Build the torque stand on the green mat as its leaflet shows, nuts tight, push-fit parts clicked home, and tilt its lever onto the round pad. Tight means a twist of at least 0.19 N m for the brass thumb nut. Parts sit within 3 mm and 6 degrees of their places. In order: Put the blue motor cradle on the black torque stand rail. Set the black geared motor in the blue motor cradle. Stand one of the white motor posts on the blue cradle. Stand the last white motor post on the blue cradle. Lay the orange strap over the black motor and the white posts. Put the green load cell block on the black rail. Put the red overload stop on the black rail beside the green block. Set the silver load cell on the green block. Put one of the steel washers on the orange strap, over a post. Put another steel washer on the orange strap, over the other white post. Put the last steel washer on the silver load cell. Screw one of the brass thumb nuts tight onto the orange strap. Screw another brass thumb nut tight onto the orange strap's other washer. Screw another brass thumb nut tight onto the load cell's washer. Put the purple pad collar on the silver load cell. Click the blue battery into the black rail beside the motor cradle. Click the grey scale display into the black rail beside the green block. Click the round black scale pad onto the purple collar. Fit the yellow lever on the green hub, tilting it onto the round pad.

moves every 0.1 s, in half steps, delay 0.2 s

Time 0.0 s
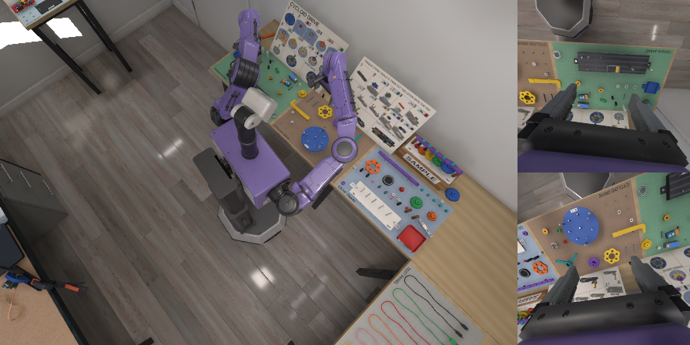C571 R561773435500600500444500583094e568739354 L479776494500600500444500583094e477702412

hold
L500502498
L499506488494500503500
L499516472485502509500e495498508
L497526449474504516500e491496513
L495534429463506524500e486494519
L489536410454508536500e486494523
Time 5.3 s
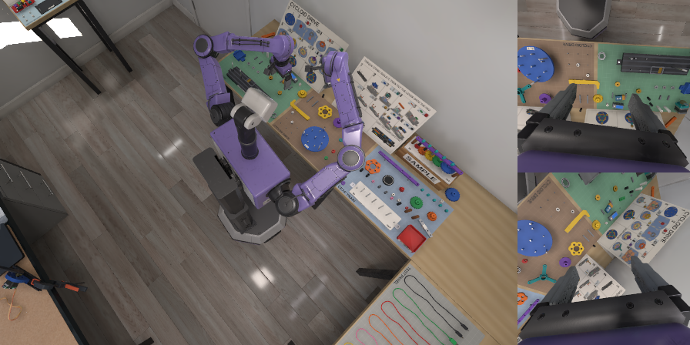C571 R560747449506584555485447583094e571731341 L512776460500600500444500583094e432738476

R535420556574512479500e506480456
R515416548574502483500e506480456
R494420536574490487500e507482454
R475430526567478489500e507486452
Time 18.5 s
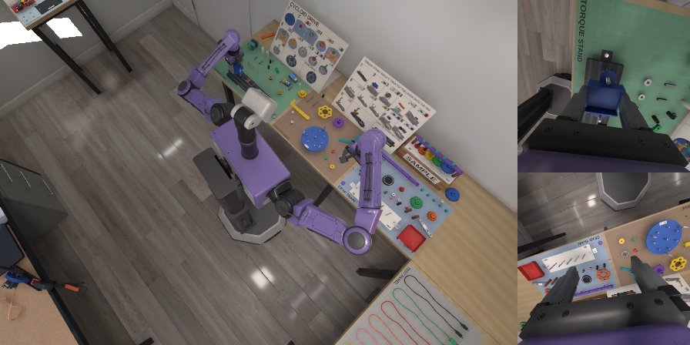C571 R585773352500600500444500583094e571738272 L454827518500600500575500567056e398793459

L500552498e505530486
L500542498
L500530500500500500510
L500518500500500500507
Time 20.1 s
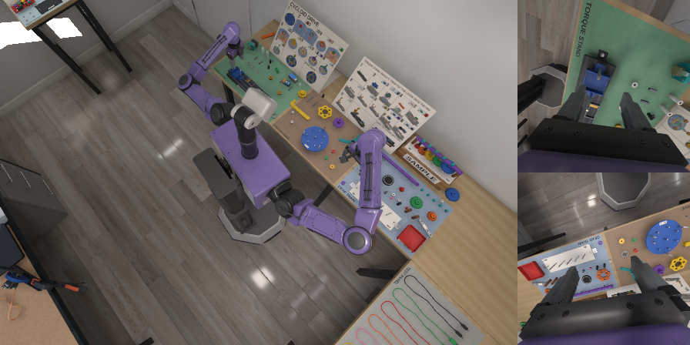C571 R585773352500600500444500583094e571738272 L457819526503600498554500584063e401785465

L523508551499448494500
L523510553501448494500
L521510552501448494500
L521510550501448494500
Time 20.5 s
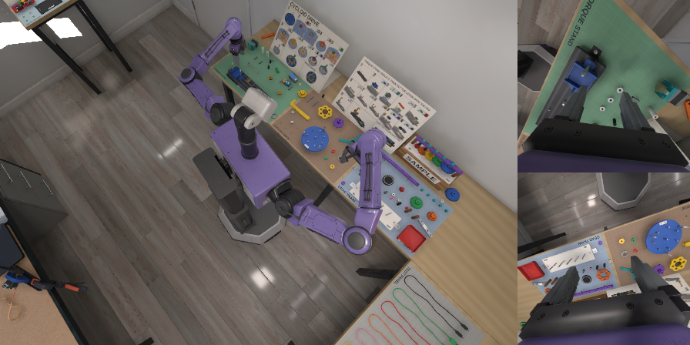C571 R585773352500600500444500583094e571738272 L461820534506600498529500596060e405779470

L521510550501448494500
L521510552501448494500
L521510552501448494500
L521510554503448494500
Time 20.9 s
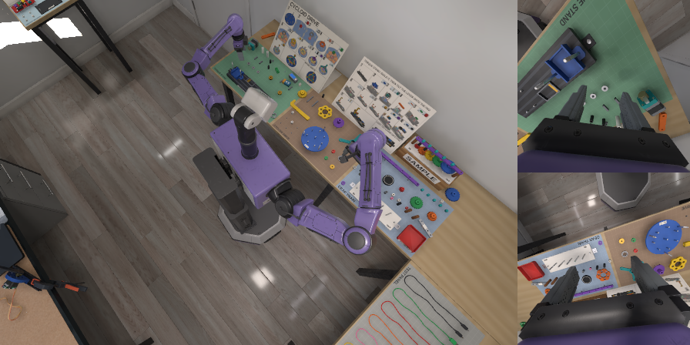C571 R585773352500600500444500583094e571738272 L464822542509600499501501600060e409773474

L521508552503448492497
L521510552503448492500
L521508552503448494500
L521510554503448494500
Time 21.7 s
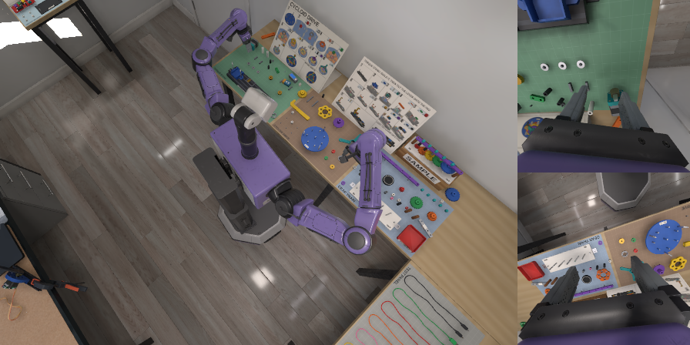C571 R585773352500600500444500583094e571738272 L471825558513599508447500585057e423761480

L519508552507450495500
L516508544506458497500
L513506533504468496500
L508504521502480498500
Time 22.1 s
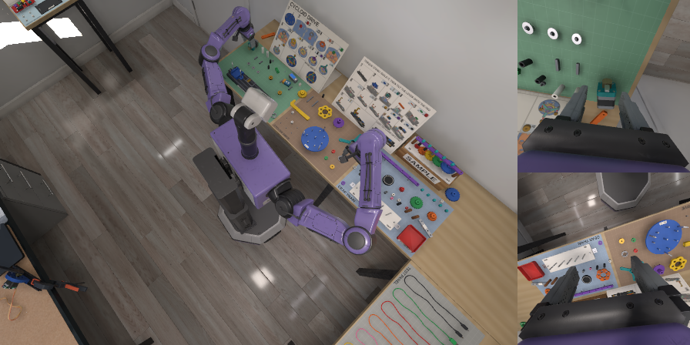C571 R585773352500600500444500583094e571738272 L473826565513598513428500570057e432759482

hold
hold
hold
hold
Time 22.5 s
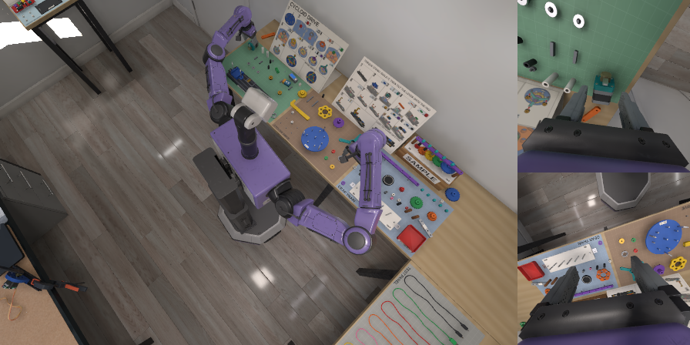C571 R585773352500600500444500583094e571738272 L474827568513598515423500563057e436759483

L500512500
L500524500
L500538500
L500544500
L500546500
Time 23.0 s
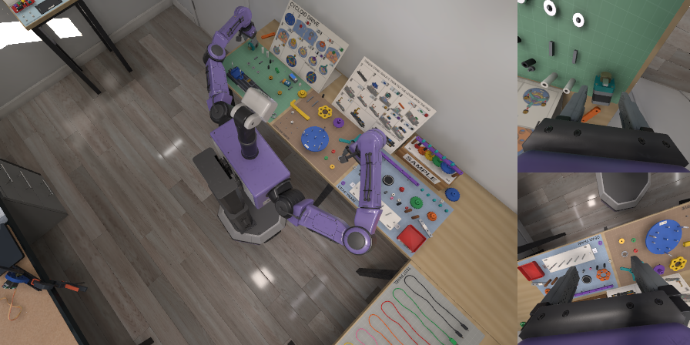C571 R585773352500600500444500583094e571738272 L474830568513598515423500563057e436760483

L498542500
L498530500
L500518500
hold
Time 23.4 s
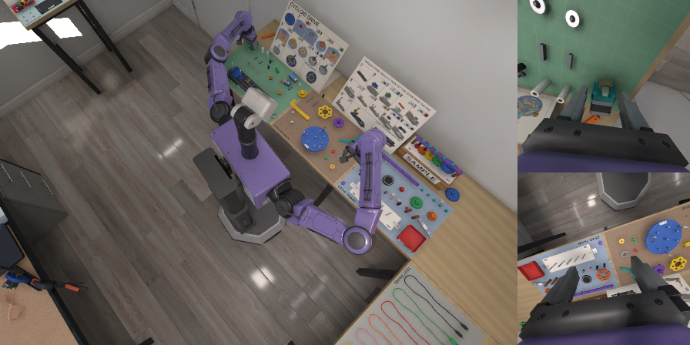C571 R585773352500600500444500583094e571738272 L474836568513598515423500563057e438762484

L500504498
hold
L500502500500500500475
L500500500
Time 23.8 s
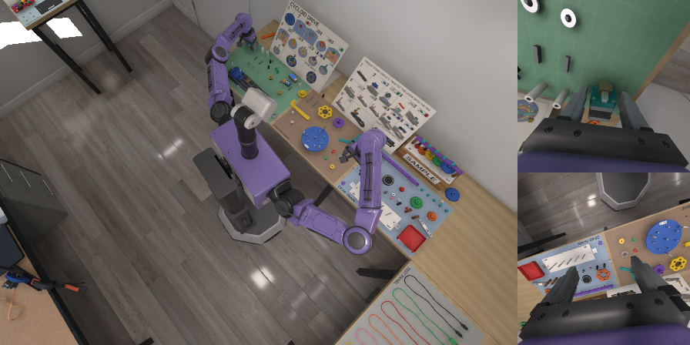C571 R585773352500600500444500583094e571738272 L474838568513598515423500563057e438762484

hold
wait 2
L500494500
L500486500
L500480500
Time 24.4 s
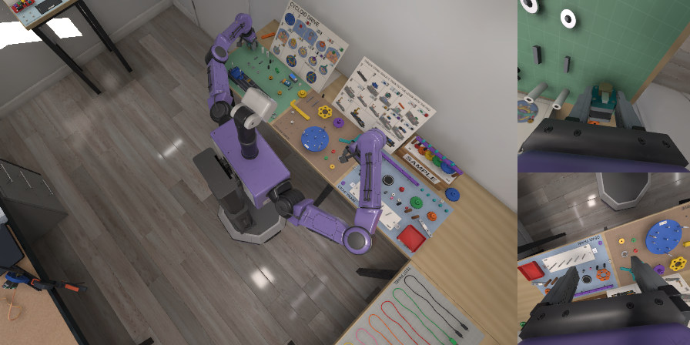C571 R585773352500600500444500583094e571738272 L474837568513598515423500563042e438762484

L500476500
L500480498
L500486498
hold
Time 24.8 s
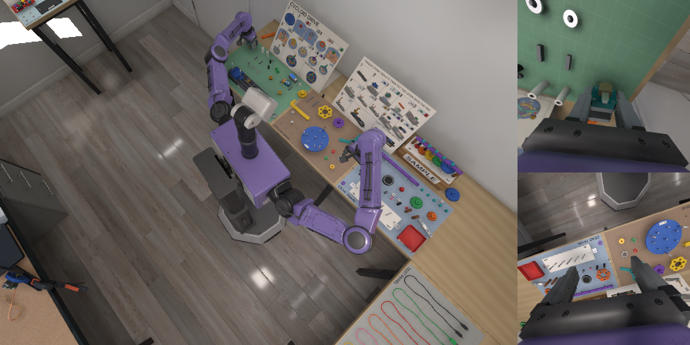C571 R585773352500600500444500583094e571738272 L474835568513598515423500563042e438761484

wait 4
L500496500
hold
L500496498
L500496498
hold
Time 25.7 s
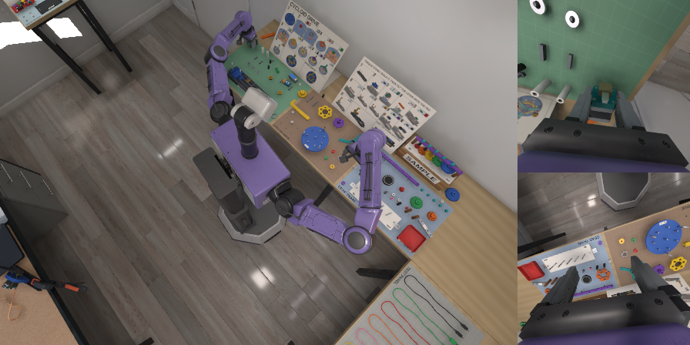C571 R585773352500600500444500583094e571738272 L474834568513598515423500563042e437761484

hold
L491484485
L483470466502502500500
L472448439500504498500
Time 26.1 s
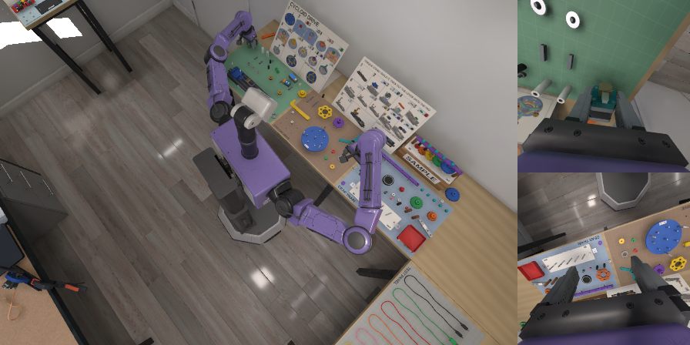C571 R585773352500600500444500583094e571738272 L474834568512598515423500563042e436761483

L464430414500508498500
L462418398498510498500
L463414392500512498500e387622442
L461410392500510500500e419620444
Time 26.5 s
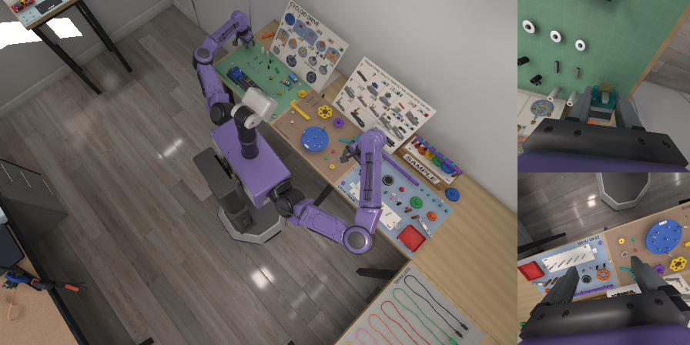C571 R585773352500600500444500583094e571738272 L468824556513598515424501565042e416765477

L452406393502508502500e441602446
L444402394502508502500e451574449
L442404392502508502500e457554451
L441416388500510502500
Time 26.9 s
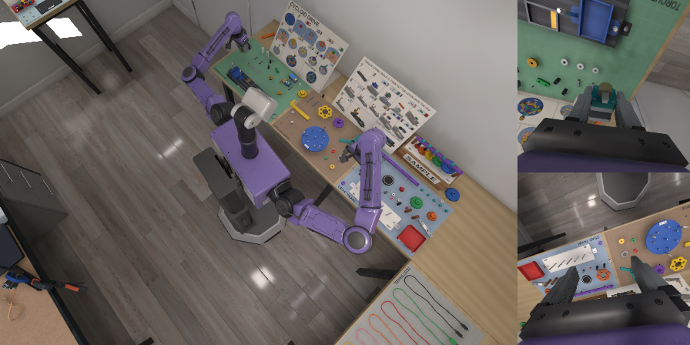C571 R585773352500600500444500583094e571738272 L463811539515598514428501569042e405783468

L443438388500510502500
L451496403500510502500
L461556424e471570431
L475604447
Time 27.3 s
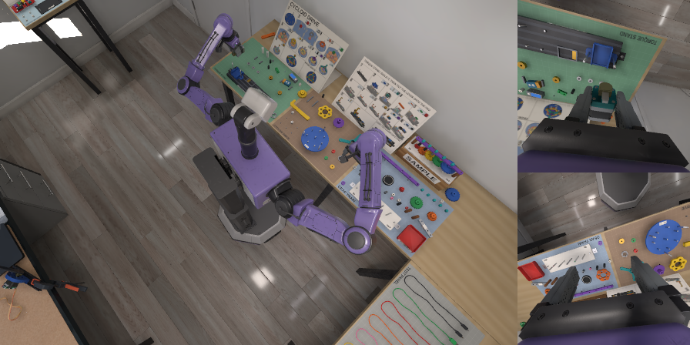C571 R585773352500600500444500583094e571738272 L454801522515598515432500573042e397790460

L487624467498504500500e496582435
L496614481e501566446
L499590490e506552460
L501556494
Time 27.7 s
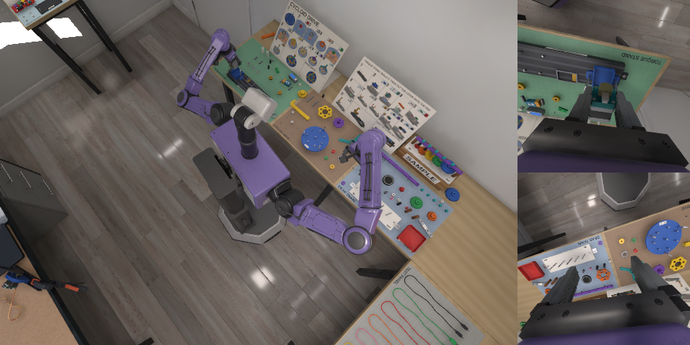C571 R585773352500600500444500583094e571738272 L451818516515598513433500574042e396802449

hold
hold
hold
hold
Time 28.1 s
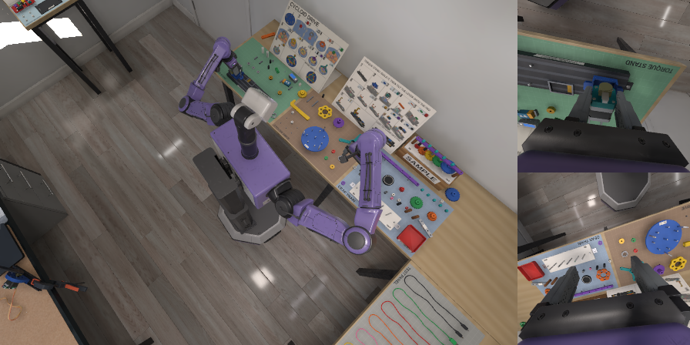C571 R585773352500600500444500583094e571738272 L451826515515598513434500575042e397807446

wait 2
L498500500
L498504500
L498508500
L498508500e494496495
L500506498e490490495
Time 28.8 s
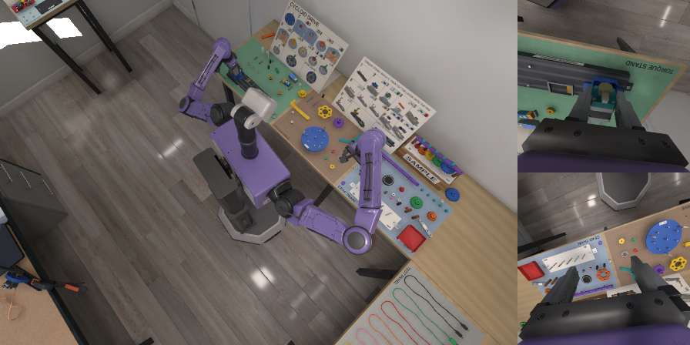C571 R585773352500600500444500583094e571738272 L450826515515598513434500575042e397807446

L500506498e488486497
L500506500
L500508500
L500508500
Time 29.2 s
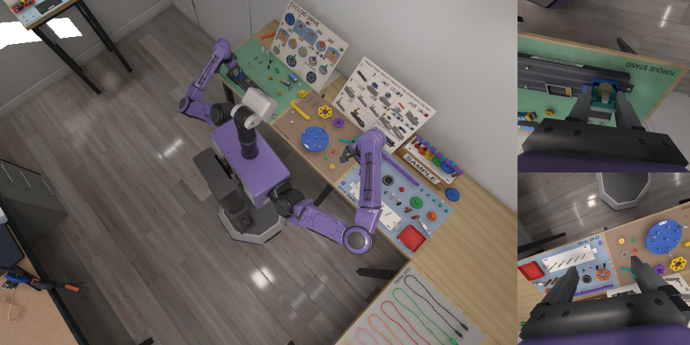C571 R585773352500600500444500583094e571738272 L450828515515598513434500575042e395806445

L500508498
L500506498
L500504498
L500504500
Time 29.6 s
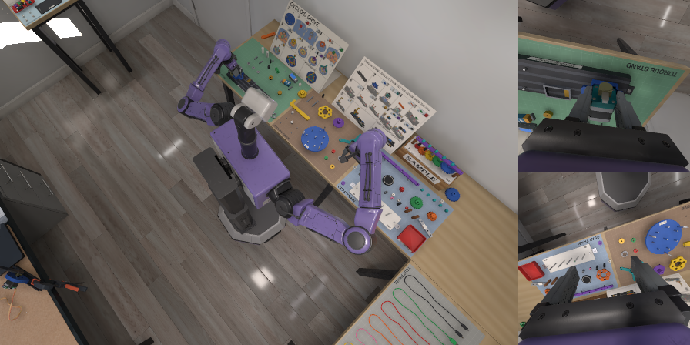C571 R585773352500600500444500583094e571738272 L450829515515598513434500575042e395806445

L500504500
hold
hold
hold
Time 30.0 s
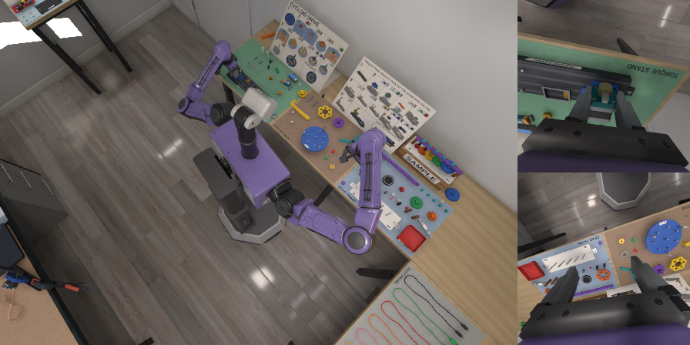C571 R585773352500600500444500583094e571738272 L450830515515598513433500575042e395807445

hold
hold
L500502498
hold
hold
hold
L500498500
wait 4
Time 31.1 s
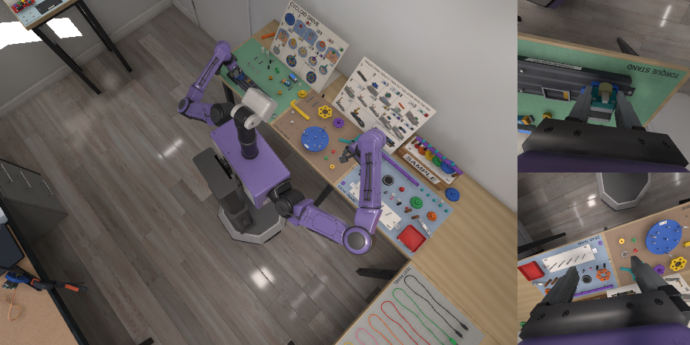C571 R585773352500600500444500583094e571738272 L450830515515598513434500575042e395807444

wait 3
L500500500500500500510
L500500500500500500507
hold
hold
L500496500
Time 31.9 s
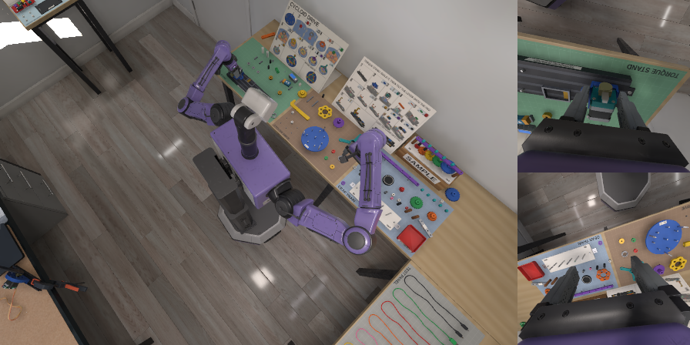C571 R585773352500600500444500583094e571738272 L450830515515598513434500575049e395806445

L500480500
L500456500
L502418500500498500500e487452529
L506388503500496500500e488432543
L517370512498492502500e496412562
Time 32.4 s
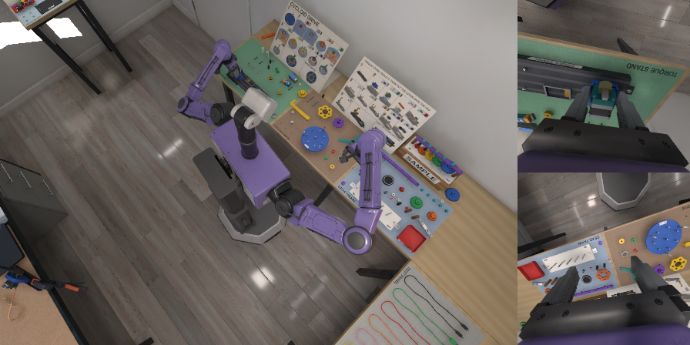C571 R585773352500600500444500583094e571738272 L450825515515598513433500574049e394803446

L534376525498486504495
L560416544493474505500
L582464561491464507496
L597512572491456507500
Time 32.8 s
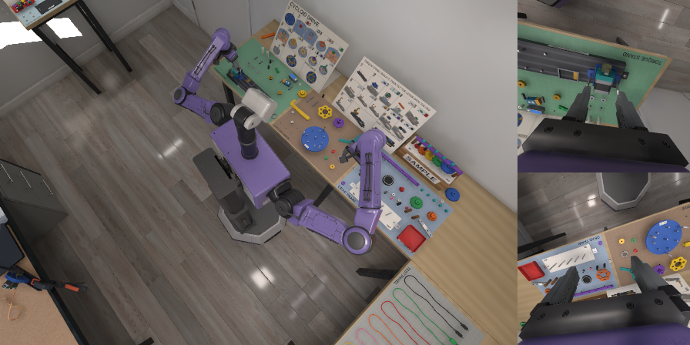C571 R585773352500600500444500583094e571739272 L454806518513598513428500570044e395789457

L603544579491452507497
L602560581491450505500
L602566581491450505496
L600568580493450505500
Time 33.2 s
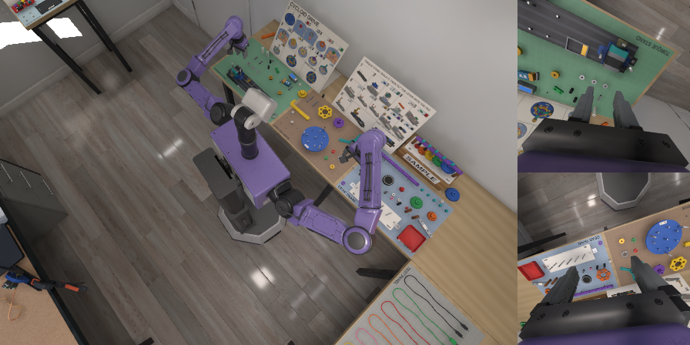C571 R585773352500600500444500583094e571739272 L468809528507599509415501553037e406774471

L602568581494452503497
L600568580494452503500
L597564578494454501500
L584554567494460501500
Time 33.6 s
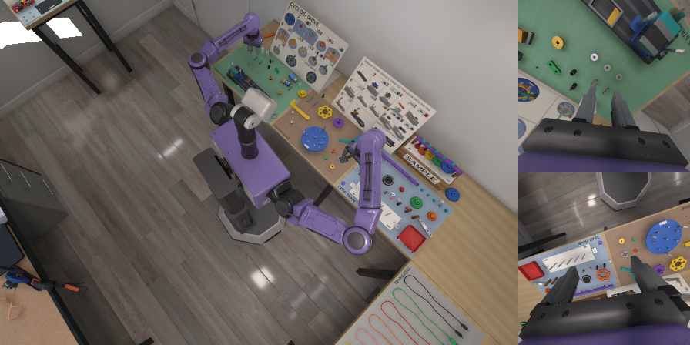C571 R585773352500600500444500583094e571739272 L486821542501600503403500525030e426761481

L565542551496470500500
L541526530500482498500
L520512516502490498497
L505504507502496498497
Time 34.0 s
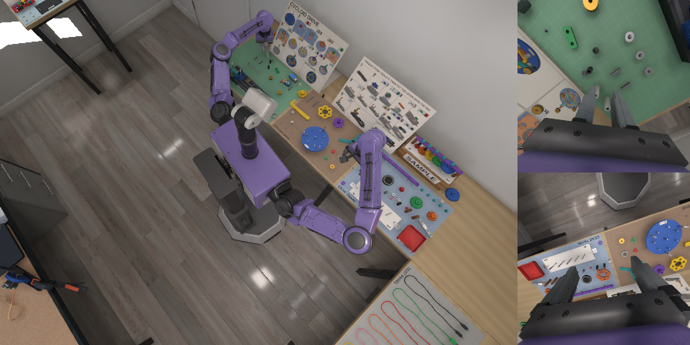C571 R585773352500600500444500583094e571739272 L497828550499600499400499508030e449760484

hold
hold
hold
L500500502
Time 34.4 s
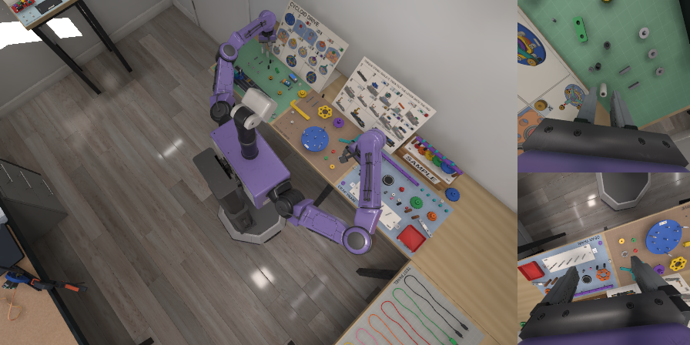C571 R585773352500600500444500583094e571739272 L499829551500600500400500505027e450760484

hold
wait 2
L500514498
L500528498
L500540498
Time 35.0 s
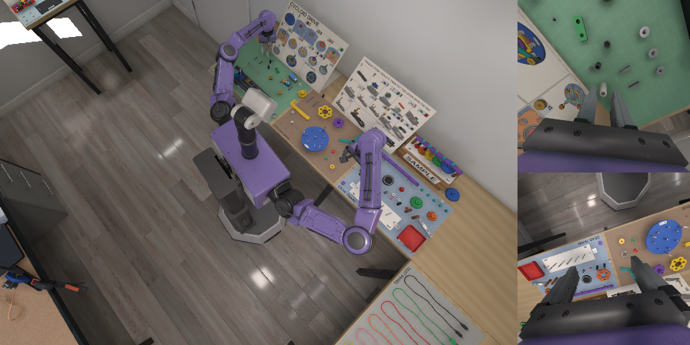C571 R585773352500600500444500583094e571739272 L499829552500600500400500505027e450760484

L500542500
L500534500
L500524498
L500512498
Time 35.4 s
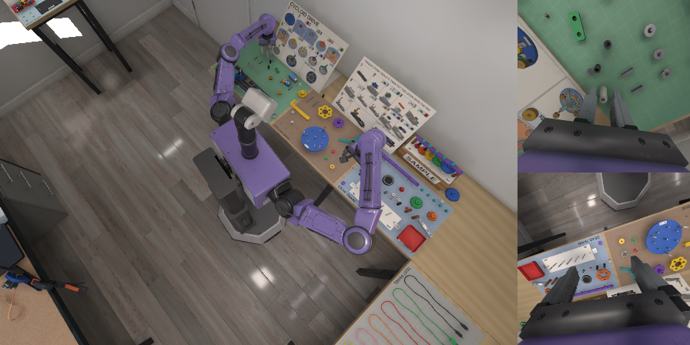C571 R585773352500600500444500583094e571739272 L499835551500600500400500505027e451762484

hold
hold
L500500500500500500480
hold
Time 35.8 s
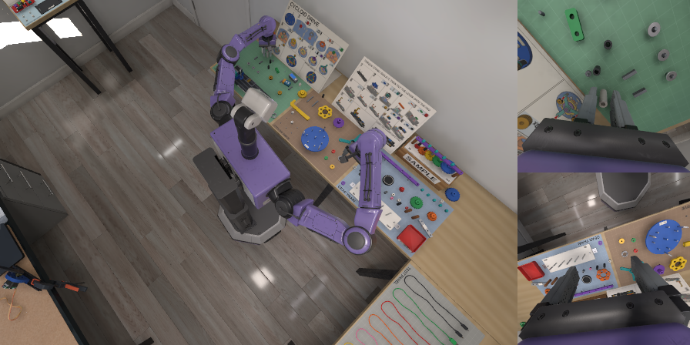C571 R585773352500600500444500583094e571739272 L499837551500600500400500505027e451763484

L500500500
hold
L500498500
L498482500
L496464498
L482442482500490500500
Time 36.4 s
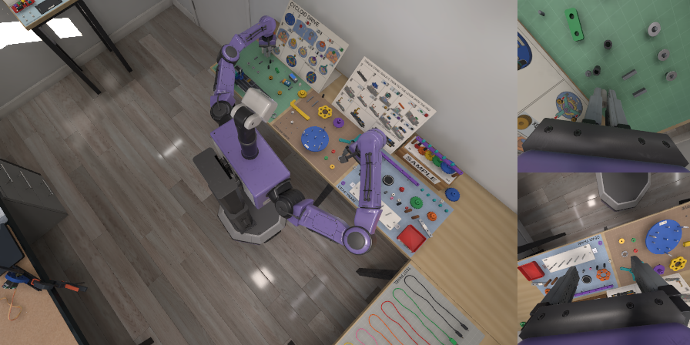C571 R585773352500600500444500583094e571739272 L499836551500600500400500505013e451763484

L463428464500478500500
L443428444500466500500e383478488
L431438429498460500500e367502481
L425450422498456500500e366522473
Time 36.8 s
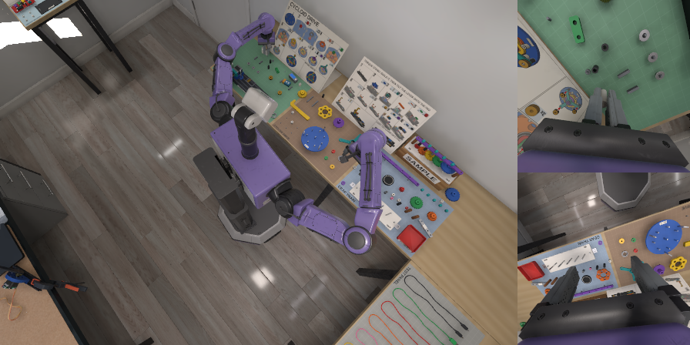C571 R585773352500600500444500583094e571738272 L494826547500600501400500496013e440758484

L424458420498454502500
L424462420498452502500
L424462418498452502500
L422462418498452500500
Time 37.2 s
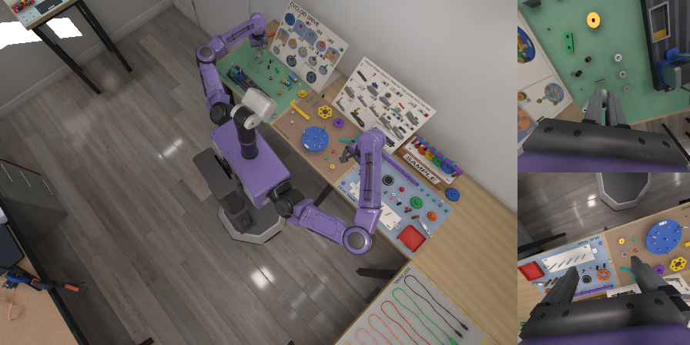C571 R585773352500600500444500583094e571739272 L482819535500600501404501472013e419763479

L422462420498452500500
L421466422498454502500
L425470426500456502500
L436484439500462504500
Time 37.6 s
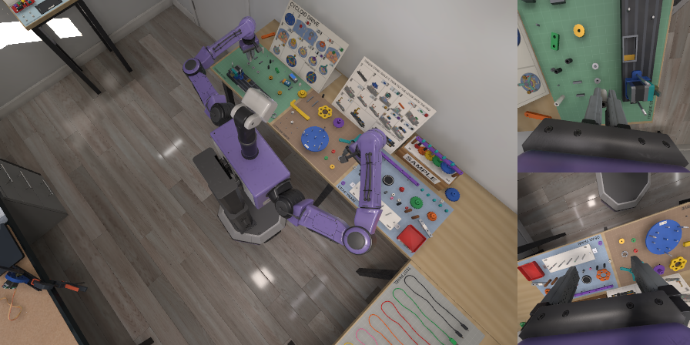C571 R585773352500600500444500583094e571739272 L470813522501600500414501449013e406777471

L450496455500470502500e462520462
L469502473e474506475
hold
hold
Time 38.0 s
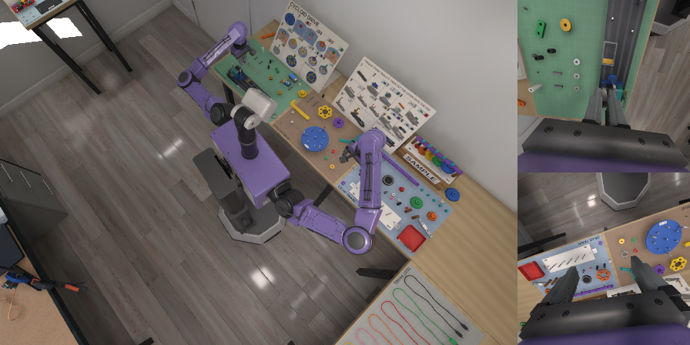C571 R585773352500600500444500583094e571738272 L462811514501600501424501435013e399783464

hold
hold
L500500498
L498502496
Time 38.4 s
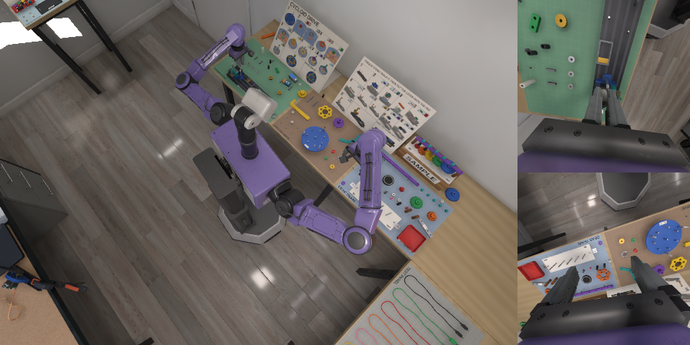C571 R585773352500600500444500583094e571739272 L461811513500600500425500434013e398782463

L499504492
L497504488e493496493
L497506488e489492491
L497506488e491496491
L499508492
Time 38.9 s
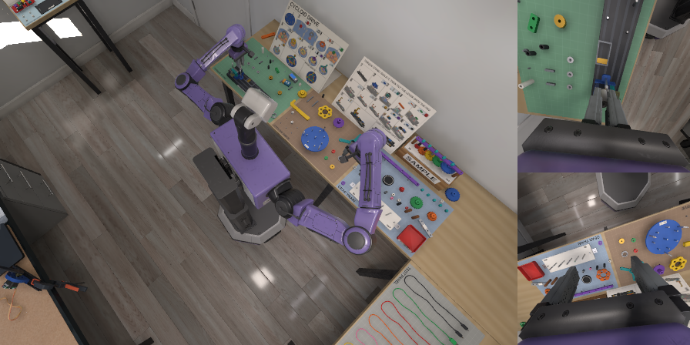C571 R585773352500600500444500583094e571738272 L461812512500600501425500434013e397782462

L498508496
L500510498
L500510498
L500512500
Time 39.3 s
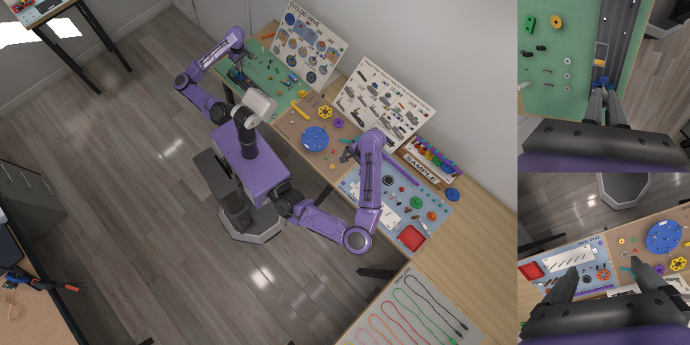C571 R585773352500600500444500583094e571738272 L461813511500600500425501434013e397782462

L500514500
L500514500
L500514500
L500512500
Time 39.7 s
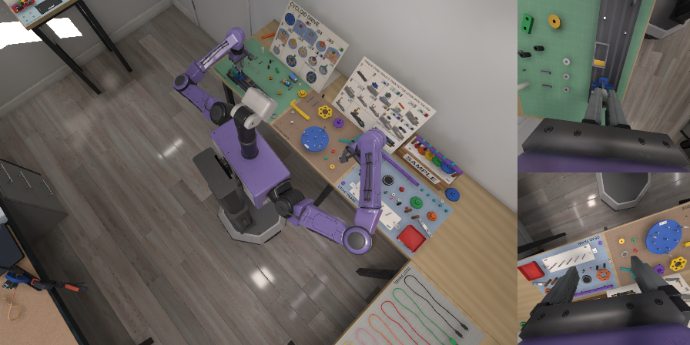C571 R585773352500600500444500583094e571738272 L461815511500600500425500434013e397783461

L500510500
L500510500
L500508500
L500508500
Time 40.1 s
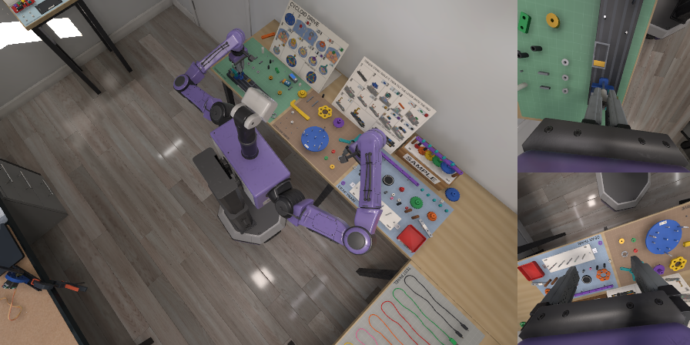C571 R585773352500600500444500583094e571738272 L461817511500600500425500434013e396784461

hold
hold
hold
hold
